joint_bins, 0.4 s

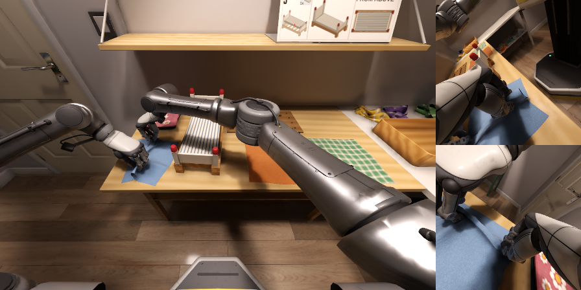R joints 89 1 -71 59 94 -53 -19, 626 303 822, 1 1 -100, 2 100 1, 0, tips 18 46 133, 26 57 136, 7 55 134, -11 57 131. L joints 30 77 -24 123 113 -76 -52, 472 312 821, 0 0 -100, 13 99 0, 0, tips 18 -45 133, 25 -60 135, 6 -58 135, -11 -55 131. Torso joints 576. Base. Head 0 45. Camera 137 4 1277, 70 0 -71, 0 -100 0

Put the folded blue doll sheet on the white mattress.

127 130 127 132 126 130 132 34 127 122 129 127 133 128 128 134 129 128 133 128 128 128 128 128 128 128 128 0 128 127 127 128 128 128 128 128 128 128 128 128 128 128 128 128 128 128
